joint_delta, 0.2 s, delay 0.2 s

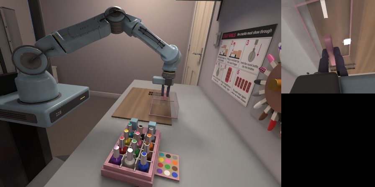R joints -43 59 -46 82 27 69 57, 634 185 92, 0 -2 -100, -100 -2 0, 14. Torso joints 495. Base. Camera 604 -494 342, -14 92 -36, 98 18 6

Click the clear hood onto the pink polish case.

R520431485537450532462487 B500500500
